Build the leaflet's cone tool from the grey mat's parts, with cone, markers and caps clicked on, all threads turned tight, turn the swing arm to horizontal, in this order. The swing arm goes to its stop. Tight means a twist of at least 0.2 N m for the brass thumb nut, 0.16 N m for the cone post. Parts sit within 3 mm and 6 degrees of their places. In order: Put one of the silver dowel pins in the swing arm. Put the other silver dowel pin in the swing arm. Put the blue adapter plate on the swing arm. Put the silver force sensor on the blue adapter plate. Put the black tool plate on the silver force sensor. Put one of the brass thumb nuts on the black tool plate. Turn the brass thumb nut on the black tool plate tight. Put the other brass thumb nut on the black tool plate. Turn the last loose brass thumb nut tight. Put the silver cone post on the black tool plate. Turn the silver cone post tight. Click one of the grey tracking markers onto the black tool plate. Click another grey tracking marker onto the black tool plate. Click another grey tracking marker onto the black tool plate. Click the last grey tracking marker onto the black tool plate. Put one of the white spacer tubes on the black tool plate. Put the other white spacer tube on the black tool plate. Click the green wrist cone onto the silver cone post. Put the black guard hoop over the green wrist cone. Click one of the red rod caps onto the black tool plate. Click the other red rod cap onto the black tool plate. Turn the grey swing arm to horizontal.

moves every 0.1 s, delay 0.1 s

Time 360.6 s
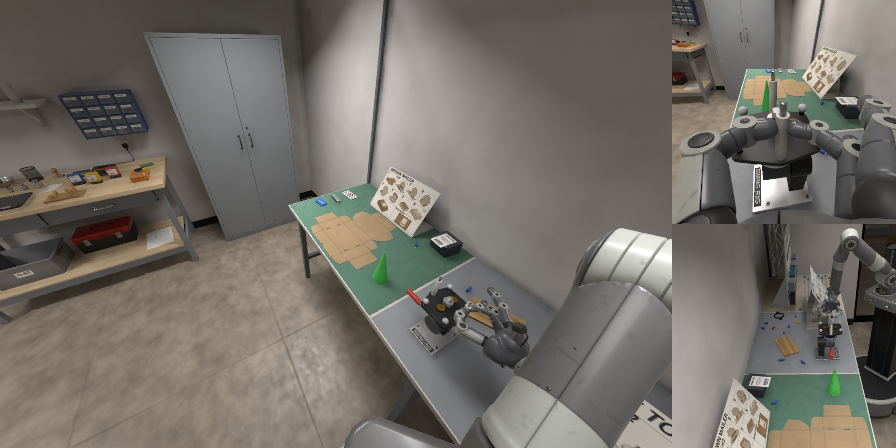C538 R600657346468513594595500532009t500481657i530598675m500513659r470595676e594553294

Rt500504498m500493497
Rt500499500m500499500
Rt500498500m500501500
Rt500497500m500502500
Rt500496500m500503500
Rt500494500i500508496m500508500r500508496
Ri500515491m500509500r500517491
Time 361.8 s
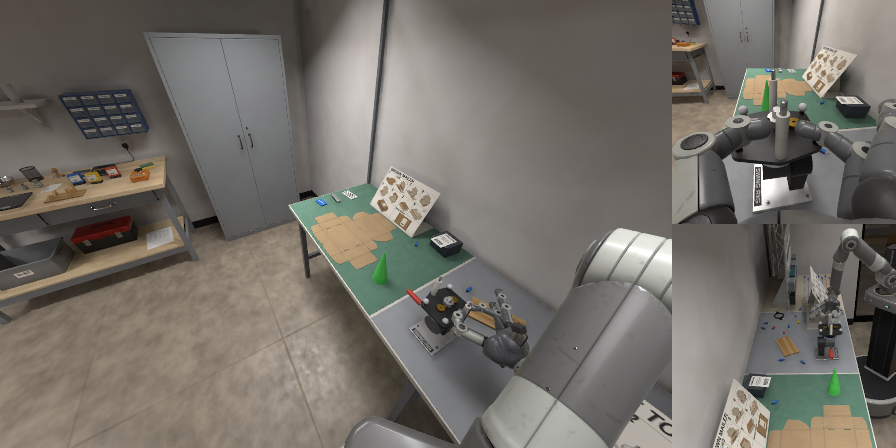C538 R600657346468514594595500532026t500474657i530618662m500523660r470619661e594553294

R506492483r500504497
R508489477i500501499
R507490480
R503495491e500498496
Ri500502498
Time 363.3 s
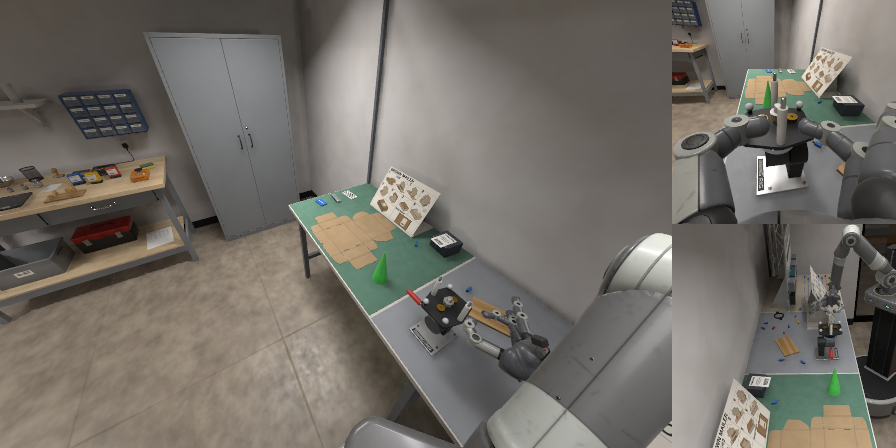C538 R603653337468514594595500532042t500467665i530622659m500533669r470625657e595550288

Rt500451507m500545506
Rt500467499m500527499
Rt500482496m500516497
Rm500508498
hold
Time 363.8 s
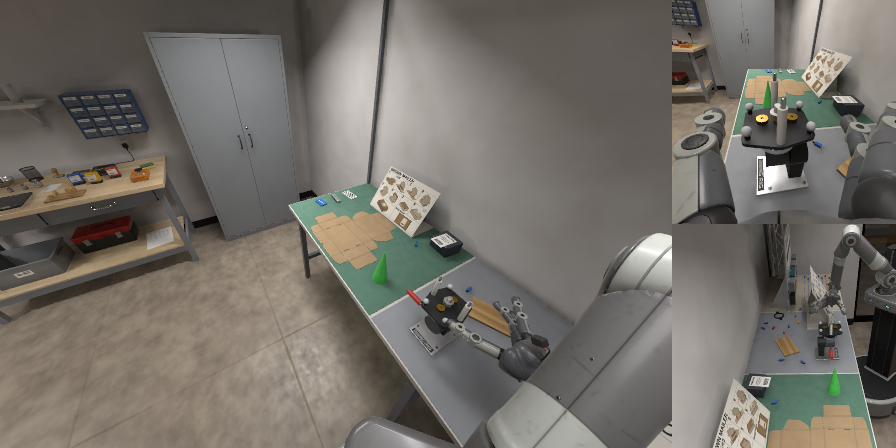C538 R603653337468514594595500532152t500410677i530622659m500588679r470625657e595550288

R499496501499500500500t500507499i500502498m500492499
R498489502t500511500m500488500
R496483506497500499500t500511500m500489500
R493479512494500498500t500510500m500489500
R489479519491500496500t500508500m500489500
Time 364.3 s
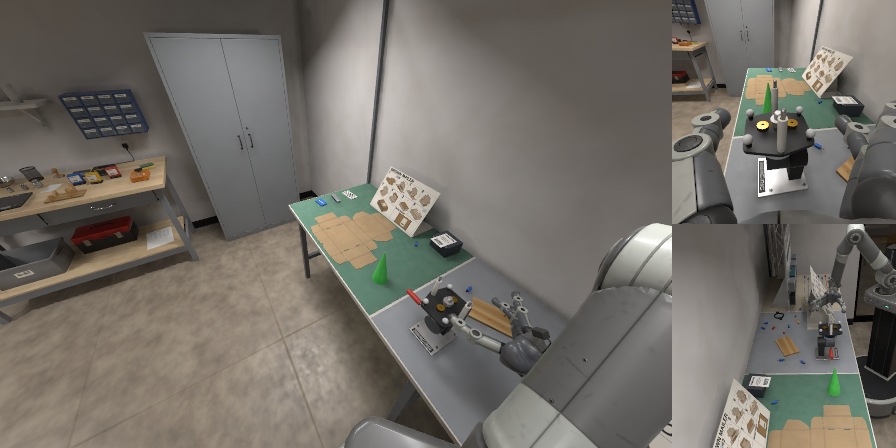C538 R602647339468518593595500532135t500419676i530621660m500578678r470625657e589546287

R486482524489500495500t500507499m500489499e450469478
R485486528487501495500t500506499m500489500e452472471
R485490529486501495500t500506499m500488500
R483495531486501495500t500507500m500487500
R482499532486501494500t500508500m500488500
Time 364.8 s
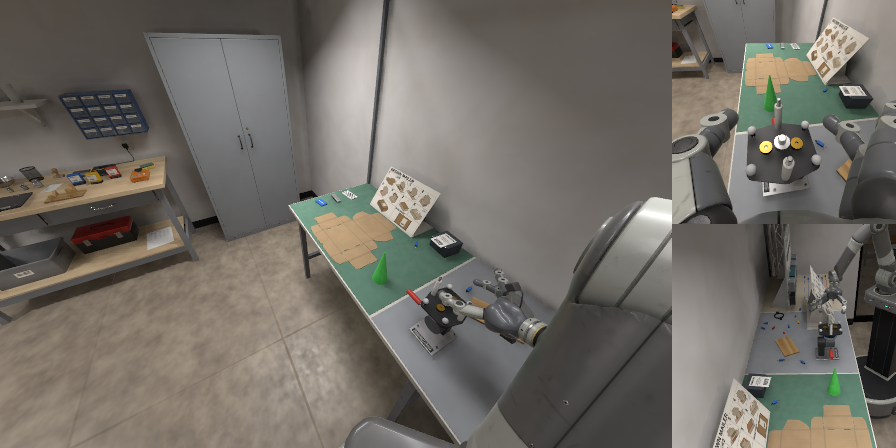C538 R594640354470540587595500532108t500429676i530621660m500560678r470625657e564531277

R483501532486501494500t500509500m500488500
R483503532486501494500t500509500m500488500
R483505533486501494500t500509500m500488500
R482507533487501494500t500510500m500495500
R482508532487501494500t500510500m500495500
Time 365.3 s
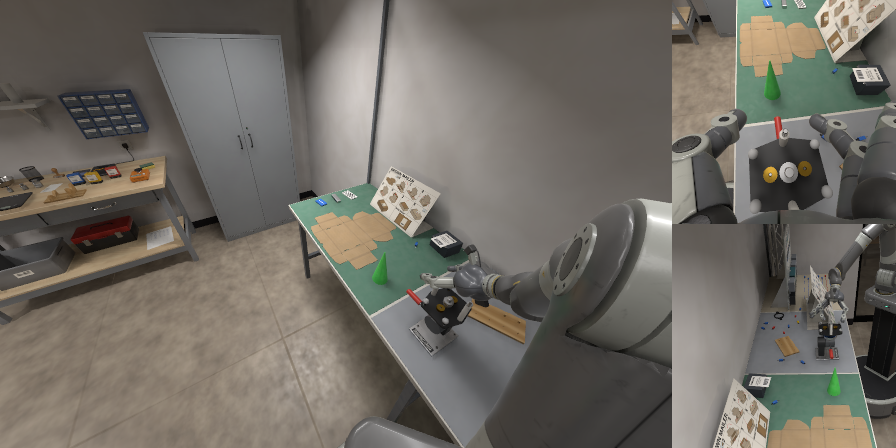C538 R585642371476564573595500531079t500441676i530621660m500542678r470625657e552528271

R482508531487501494500t500510500m500496500
R483509531487501495500t500511500
R483510532487500495500t500512500m500498500
R482511532487500495500t500502499m500496499
R482512531487501494500t500505499i500501499m500489498r500496504
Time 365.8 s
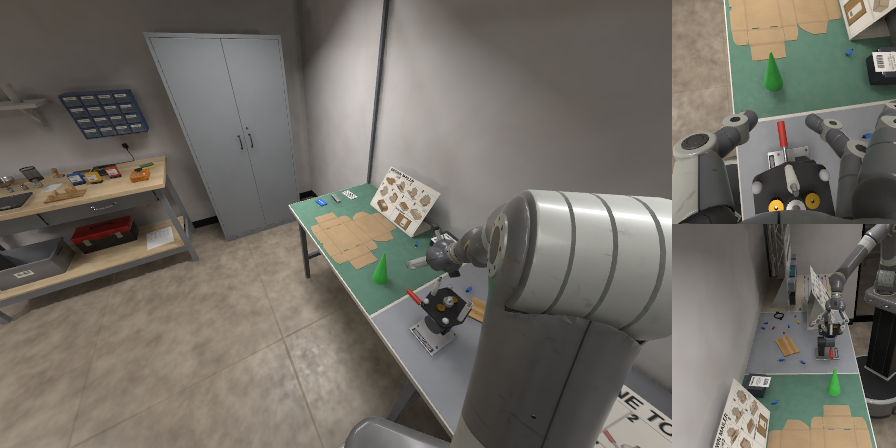C538 R575648388484582555595499531060t500455676i530621660m500538678r470625657e546531282

R483512531488501494500t500501500i500503497m500499500r500501500
R482513531488500495500t500508499i500502498m500494499r500497502
R483514531487500495500t500503500i500505496m500506501r500501498
R483515531488501495500r500502498e473533540
R483516531488500495500r500503497e476537539
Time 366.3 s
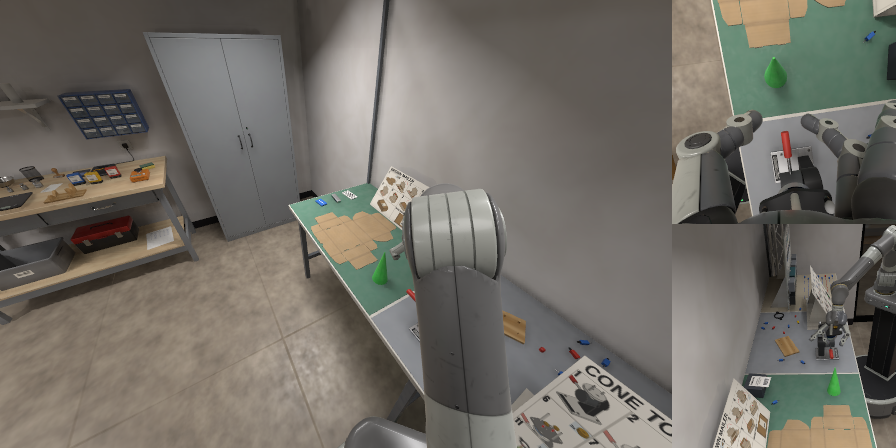C538 R566655405492594532595497531051t500460675i530622659m500534677r470619662e533543302

R483516531488500495500r500503497e482540538
R484516530488500496500r500503497e487542536
R485517529489500496500r500503497
R486518526491500496500r500503497
R488518521492500497500
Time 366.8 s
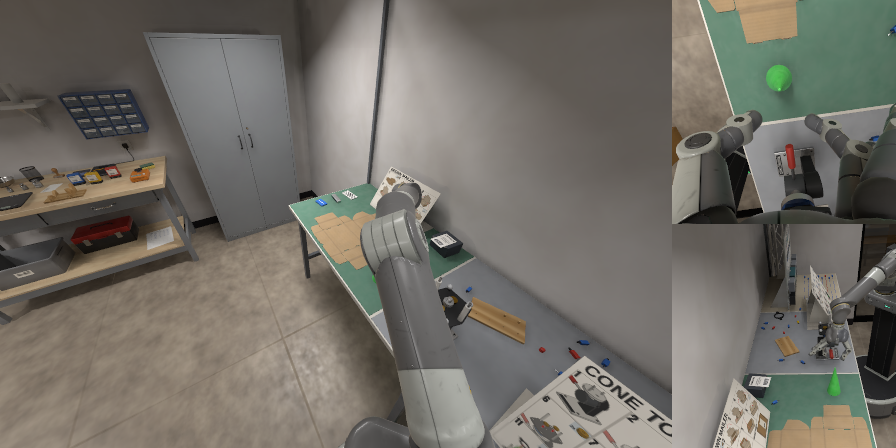C538 R557665421501600510595496531055t500460675i530625657m500538678r470618663e524566324

R492516516494500498500r500503497
R496515510497499499500r500505496
R497511505499499499500
Rr500505496
Rr500505496
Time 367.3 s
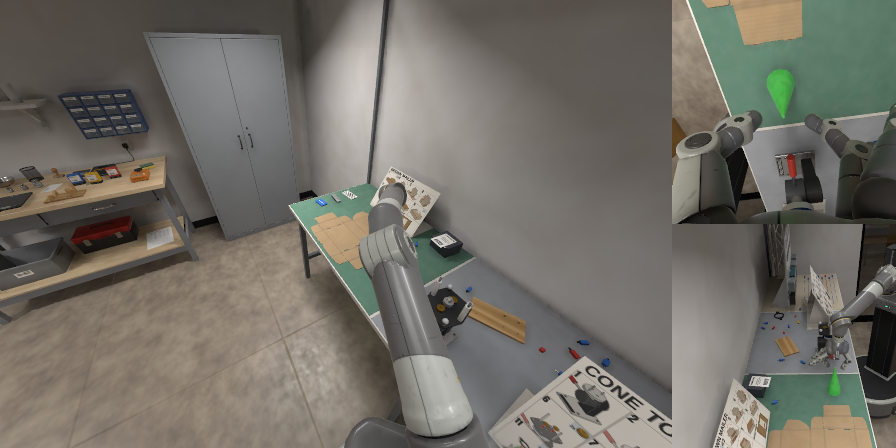C538 R554673427505600501595495532055t500460675i530625657m500538678r470620661e526582333

Rr500504496
hold
R500505500r500504496
R500513500r500503497
R500520500
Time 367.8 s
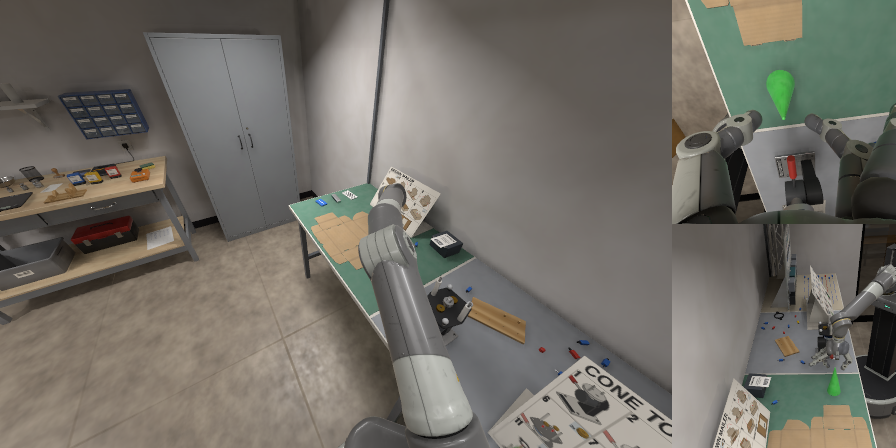C538 R554674428505600502595495532055t500460675i530625657m500538678r470621660e526583334

R500523500
R500523500r500503497
R501523500
R500522500r500503497
R500521500r500503497
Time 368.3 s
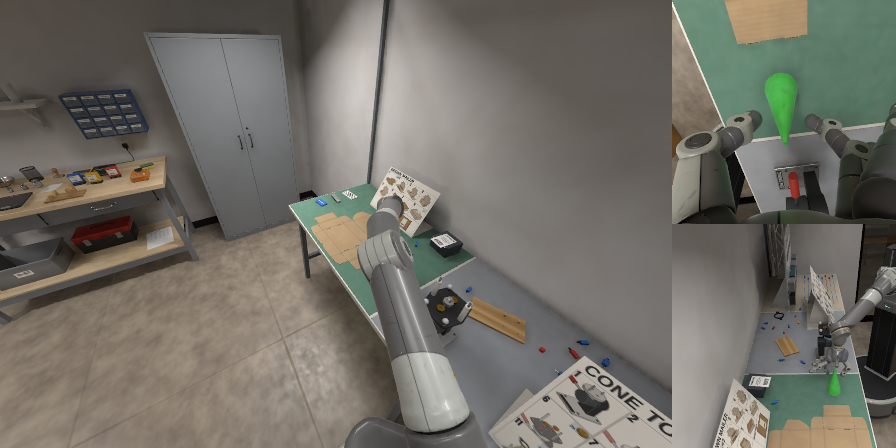C538 R554687428504600501595495532055t500460675i530625657m500538678r470619662e525588336

R500520499r500503497
R500518500r500503497
R500514500r500503497
R500510500
R500506500r500505496
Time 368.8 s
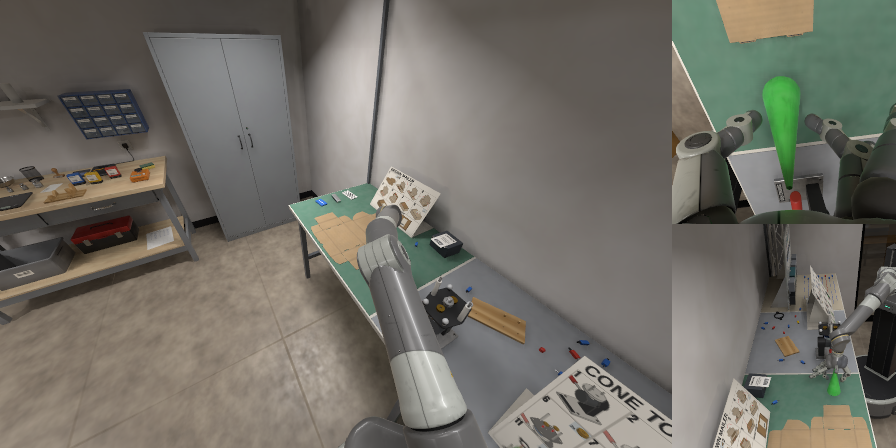C538 R554697427504600501595495532055t500460675i530625657m500538678r470616664e526593337

hold
hold
Rt500504500m500496500r500506494
Rm500495500
Rt500504500
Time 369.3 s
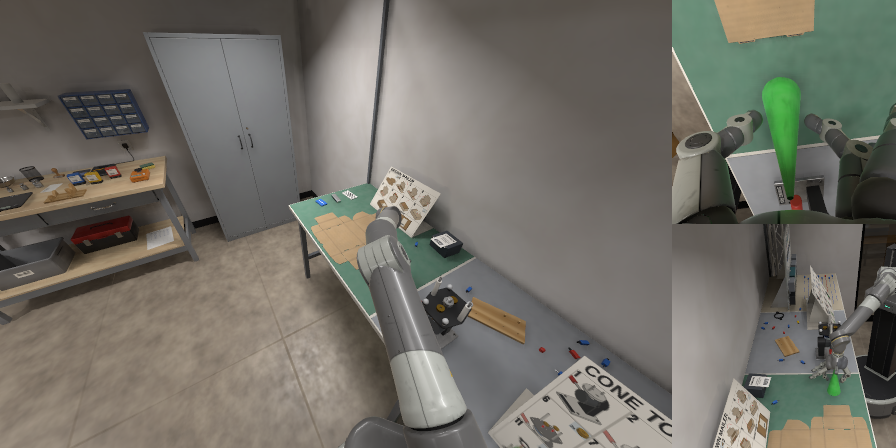C538 R554698428504600502595495532052t500461675i530625657m500536678r470621661e526594338

Rt500504500m500495500
Rt500504500m500495500
Rt500504500
Rt500504500m500496500
Rt500504500m500495500
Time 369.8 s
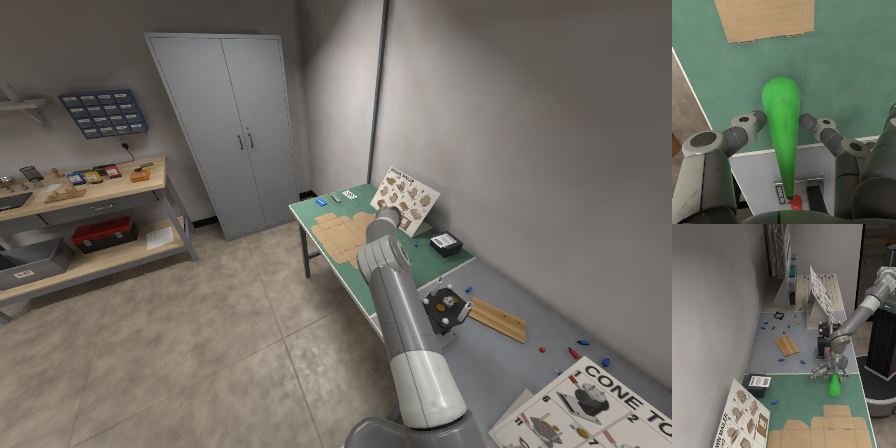C538 R554698428504600502595495532040t500467675i530625657m500529678r470619662e526594337

Rt500499500m500499500
Rt500504499i500497502m500492498r500504497
Rt500510497i500493506m500483494r500500499
Rt500514496i500493506m500478492r500496503
Rt500514496i500492506m500480493r500492506
Rt500515496i500492506m500480493r500492506
Ri500492506r500492505
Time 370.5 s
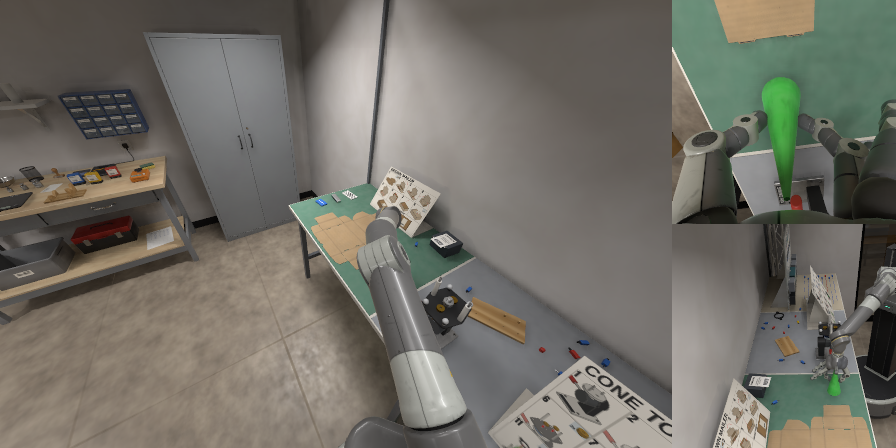C538 R554698428504600502595495532036t500468675i530618663m500526677r470617664e526594338

Ri500492505r500492505
Ri500492505r500492505
R500499500i500492505r500492505
R500496500i500492505r500492505
R500492500i500492504r500493504
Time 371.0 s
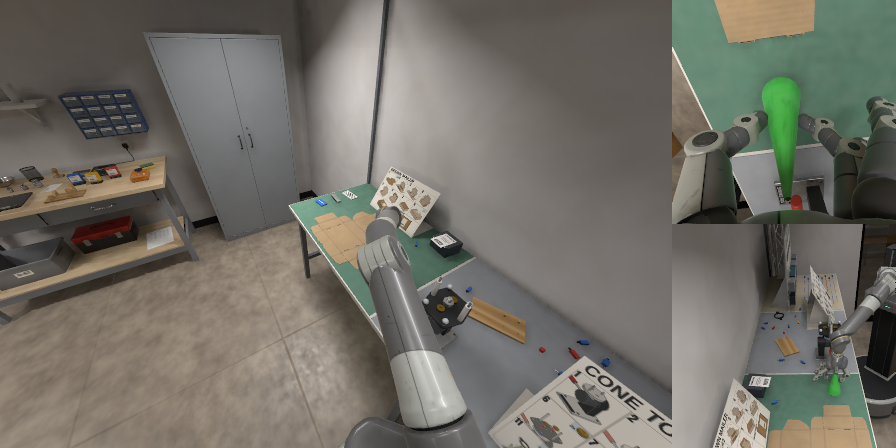C538 R554698427504600502595495532035t500468675i530606671m500527677r470604672e526594337

R501484499
R502476497
R504467493i500496501
R507460490
R511454485e498470486
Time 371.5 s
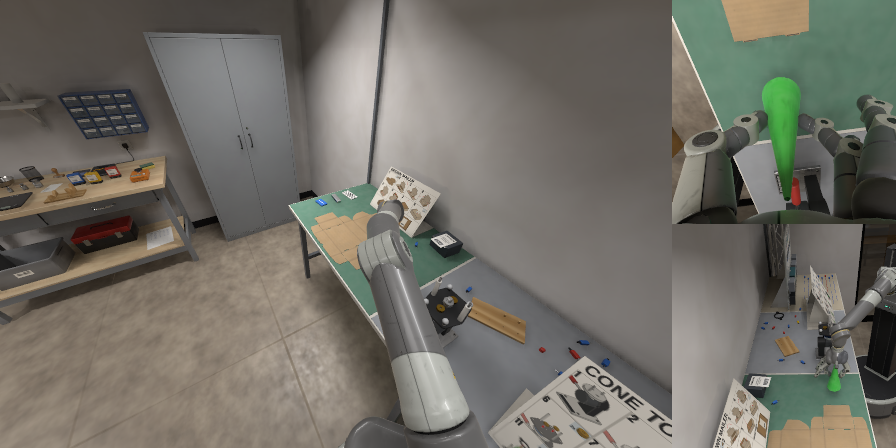C538 R555687426504600502595495532035t500468675i530597675m500527677r470598675e525586335

R514451480
R516450476
R518451474
R519452474
R519452473
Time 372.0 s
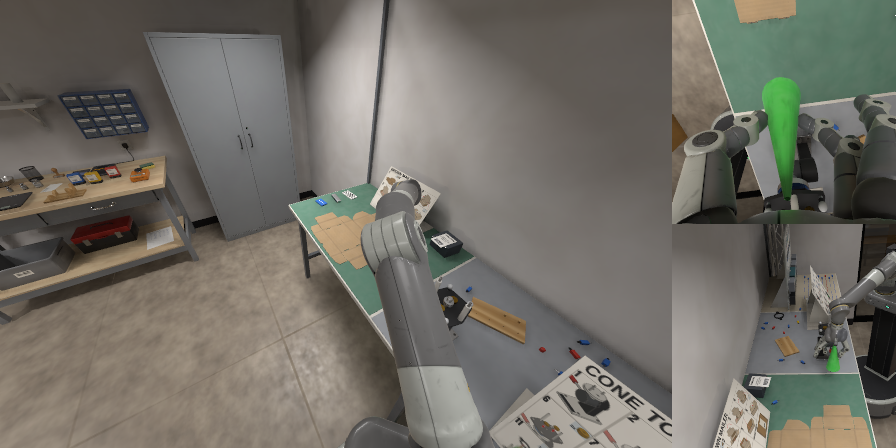C538 R562661415504600503595495532035t500468675i530594676m500527677r470598676e525566324

R520453471
R520454470
R520455470
R521456469498500500500
R523459466e507478475
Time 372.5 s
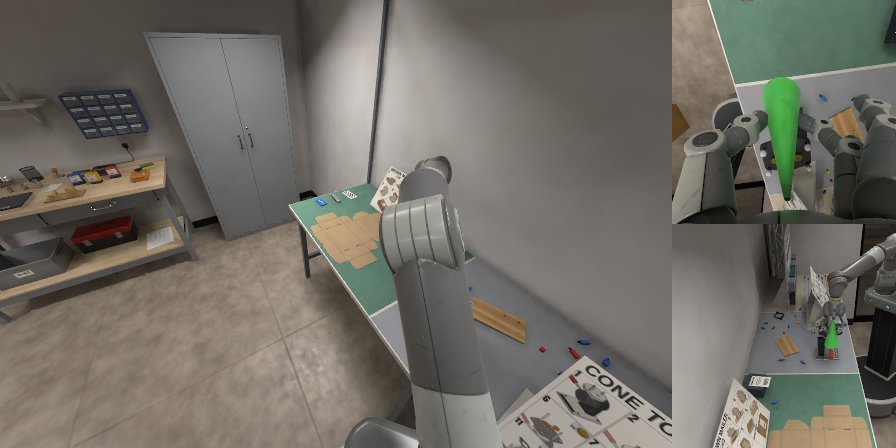C538 R573635399504600503595495532035t500468675i530594676m500527677r470598676e529549309

R524462463
R524468458
R524475455
R524485454
R522496455
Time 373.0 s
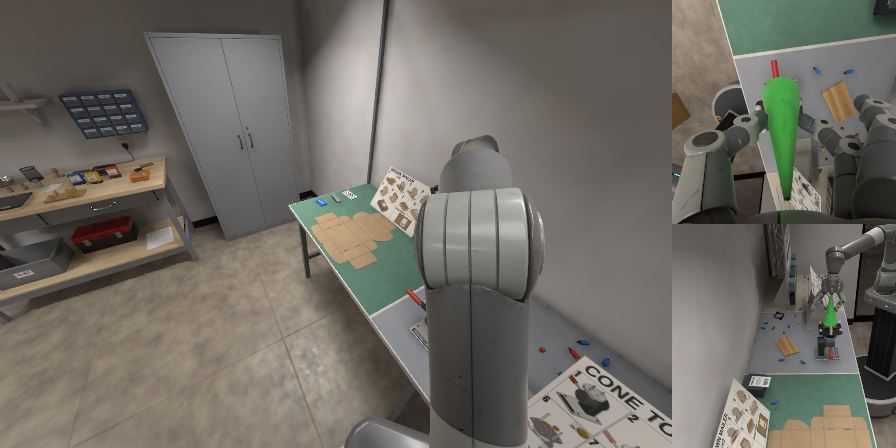C538 R585616378504600502595495532035t500468675i530594676m500527677r470598676e534536291

R516508461
R510517469
R505526480
R501531489
R499530495
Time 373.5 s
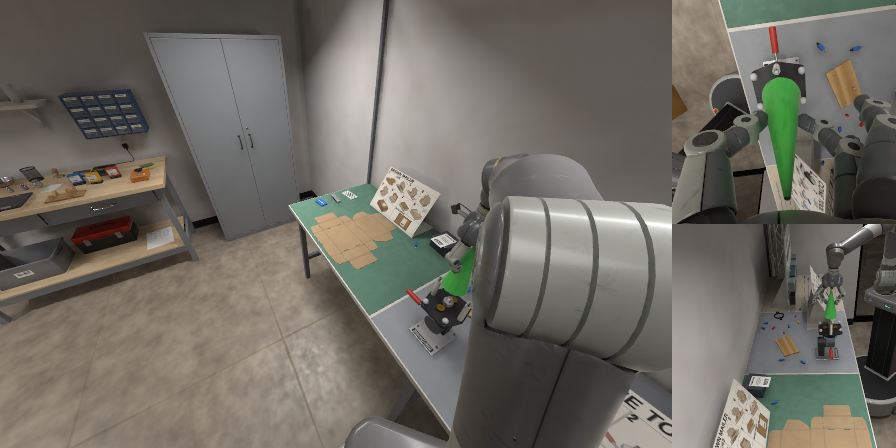C538 R593620360504600502595496532035t500468675i530594676m500527677r470598676e538529277

R499523498500501500500
R499512499
R500503499
hold
hold
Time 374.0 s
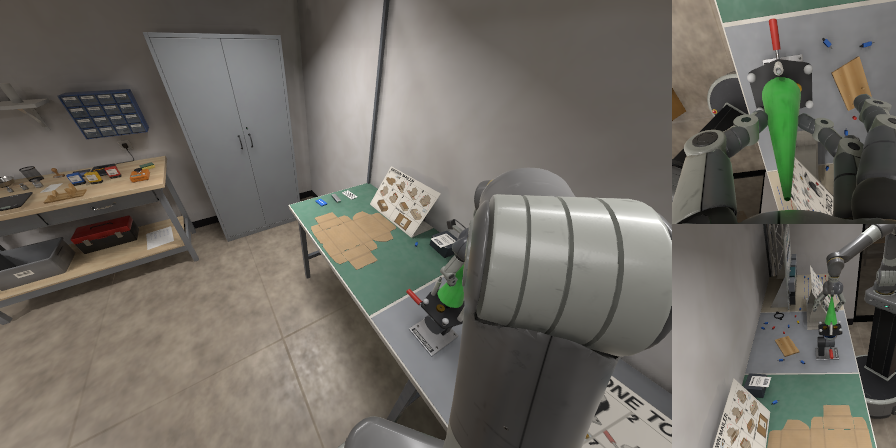C538 R592633357504600501595496531035t500468675i530594676m500527677r470598676e538530279

R501502501
R502504501
R502506501499500500500
R501507500
R500507500
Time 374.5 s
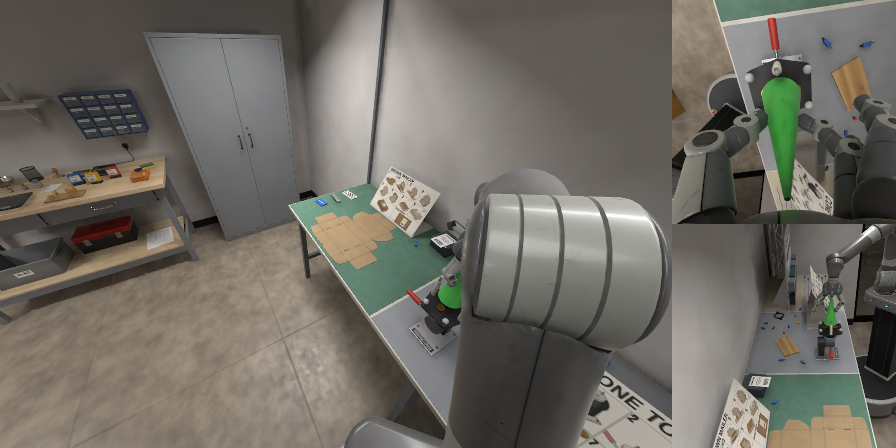C538 R593634358504600501595496532035t500468675i530594676m500527677r470598676e538531281

R499506499
R500504499
R500501500
hold
hold
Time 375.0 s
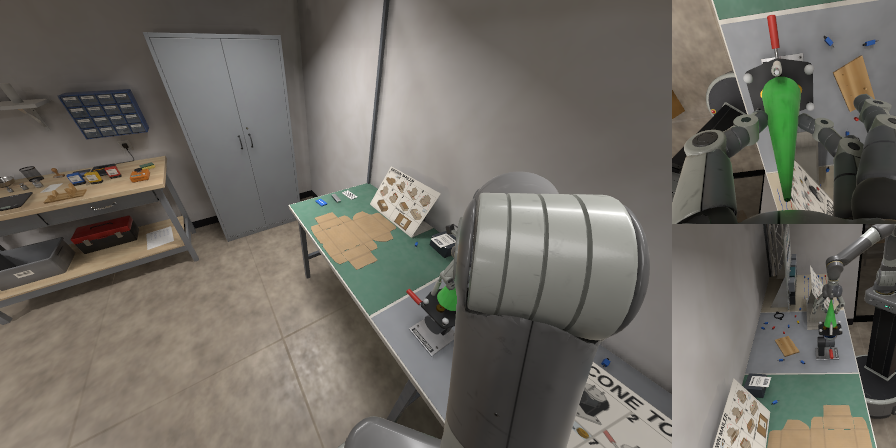C538 R593637357504600500595496531035t500468675i530594676m500527677r470598676e537531282

hold
hold
R500502500t500521493i500501500m500471489
R500505500t500523492m500467487
R500507500t500524492m500466486e496502505
R500508500
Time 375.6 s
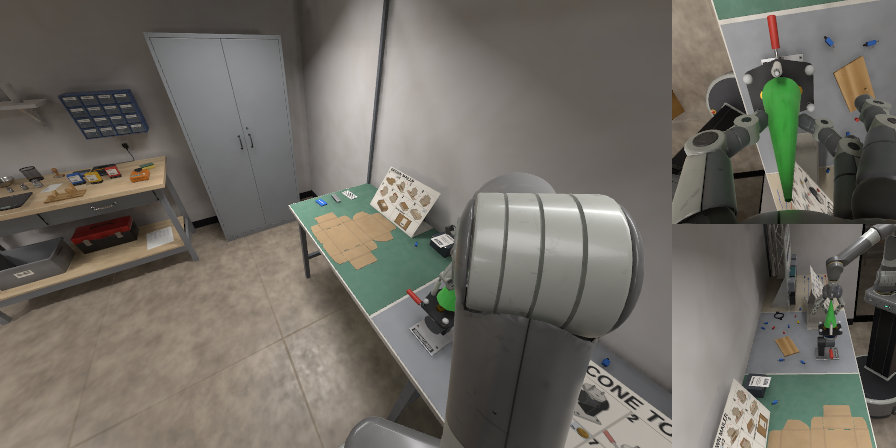C538 R593638358504600501595496531035t500469675i530595676m500527677r470598676e537531283

R500511500r500499500
R501513500m500465485
R500513500
R500514500r500498501
hold
R501513500
R501508500
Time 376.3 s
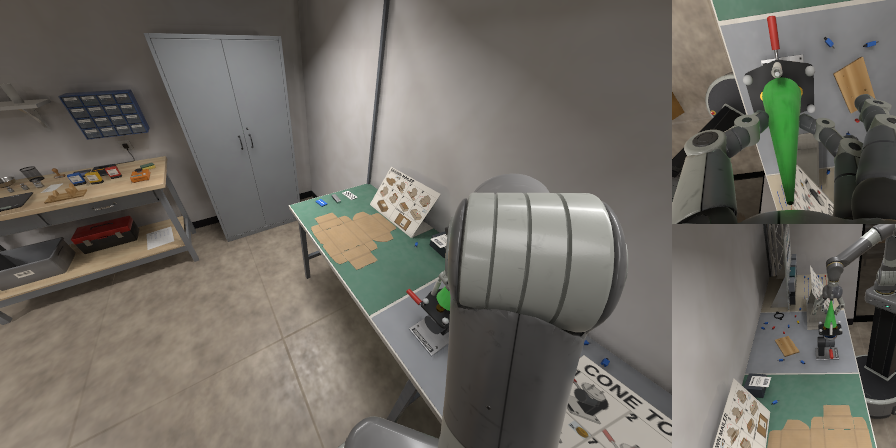C538 R593639358504600501595496531034t500470674i530595676m500527677r470595676e537532285

R500504500
R500501500
R501498500
R501497500
R500497500
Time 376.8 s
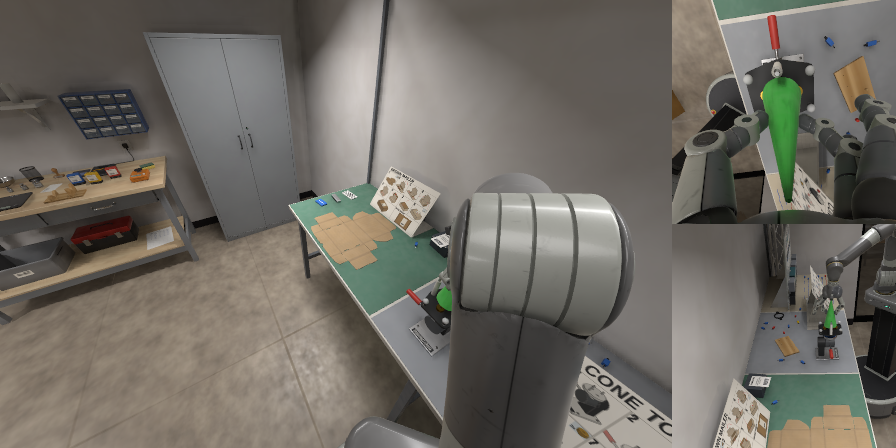C538 R593638357504600500595496531035t500469675i530595676m500527677r470595677e537532283

R500497500
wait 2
R500499500t500525491m500462484
R500501500t500520494m500471489
Rt500507498m500490497
Rt500499500m500501500
Rt500498500m500502500
Rt500497500m500503500
Rt500497500
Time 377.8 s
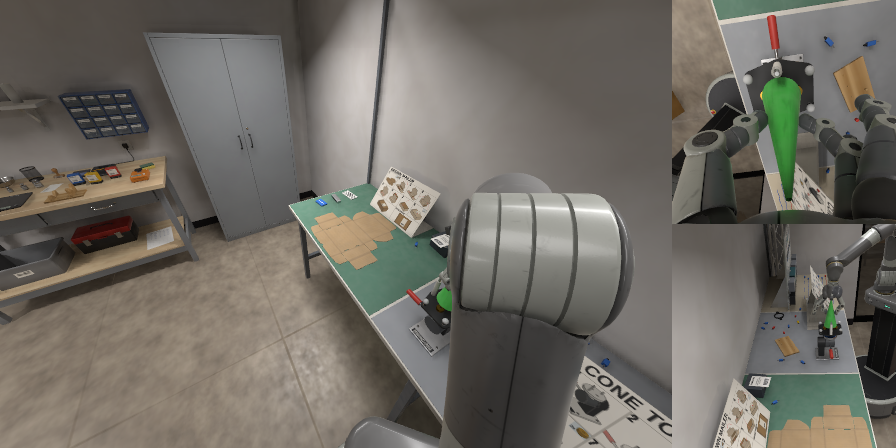C538 R593638358504600500595496531039t500467675i530595676m500529678r470595677e537532283

Rm500502500
hold
R501499498t500497500i500514493m500505500r500515492
R504495494499499500500t500488500i500520489m500513500r500517491
R509491489499498499500i500520488r500517490
R516492482498496499500i500516489m500509500r500514490
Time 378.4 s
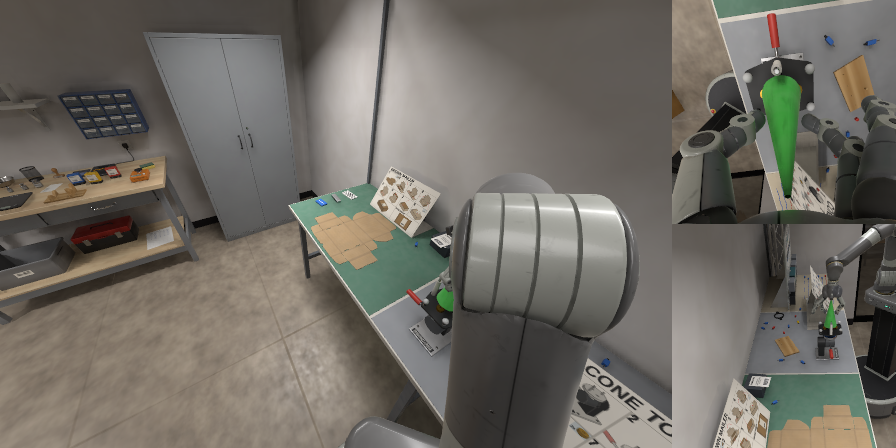C538 R594638356504600500595496532050t500462675i530606671m500536678r470606671e537531282

R524496477496495499500i500511491r500511492
R534502476495495499500i500507494r500511491
R542506478495495498500i500504496
R548510481494494497500
R550514485494494497500
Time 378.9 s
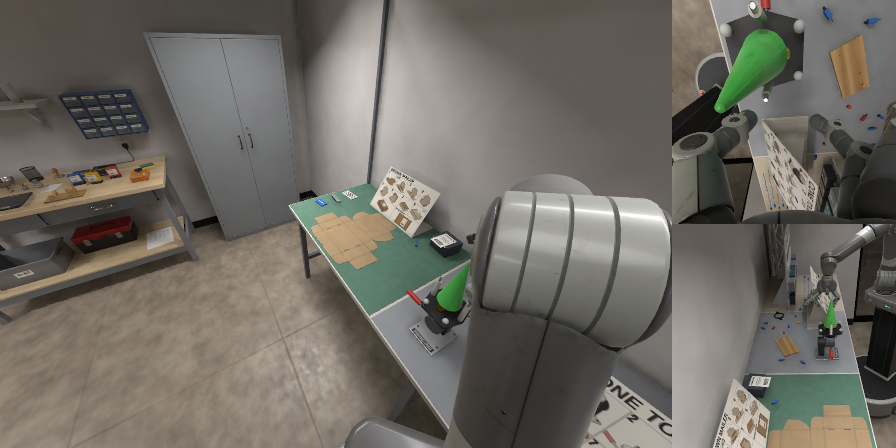C538 R609637345507600494591496541068t500453675i530623658m500544678r470623659e542531282

R551517488495495498500e514517533
R552518489496496497500
R551518489496496497500
R550519490496495497500
R550521489496495496500
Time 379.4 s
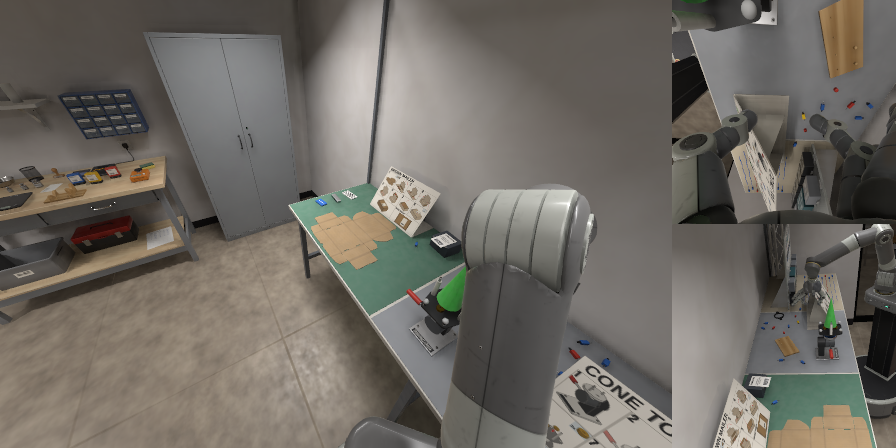C538 R637645337511598485587498550068t500453675i530624657m500544678r470624657e552540299

R549522489496495496500
R549522488497495496500
R548523486497495496500
R548524485497494496500
R547524485497494496500
